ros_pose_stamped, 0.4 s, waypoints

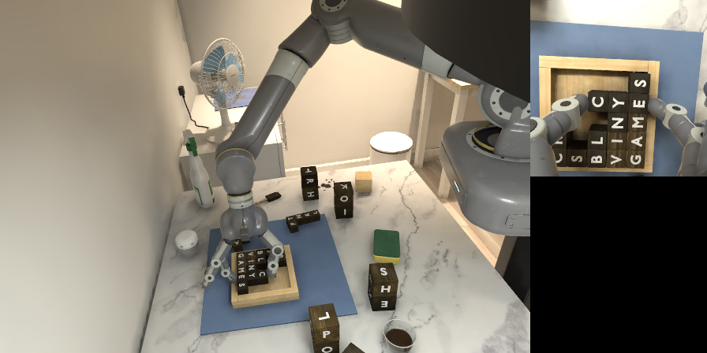R 590 99 59, -7 31 -95, 97 25 1, 72, tips 0 -49 176, 30 106 171, 0 46 178, -30 108 170. Camera 367 671 721, 22 -81 -54, -98 -18 -12
pose: {position: {x: 0.5903, y: 0.0993, z: 0.0591}, orientation: {x: -0.602, y: -0.782, z: -0.104, w: 0.123}}
gripper: {position: 0.0717}
thumb: {thumb_x: 0.0000, thumb_y: -0.0489, thumb_z: 0.1759}
index: {index_x: 0.0303, index_y: 0.1063, index_z: 0.1708}
middle: {middle_x: 0.0000, middle_y: 0.0461, middle_z: 0.1777}
ring: {ring_x: -0.0303, ring_y: 0.1081, ring_z: 0.1701}

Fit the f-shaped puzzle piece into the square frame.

pose: {position: {x: 0.5902, y: 0.0995, z: 0.0590}, orientation: {x: -0.602, y: -0.782, z: -0.104, w: 0.124}}
gripper: {position: 0.0804}
thumb: {thumb_x: 0.0000, thumb_y: -0.0542, thumb_z: 0.1759}
middle: {middle_x: 0.0000, middle_y: 0.0507, middle_z: 0.1777}
ring: {ring_x: -0.0303, ring_y: 0.1072, ring_z: 0.1711}
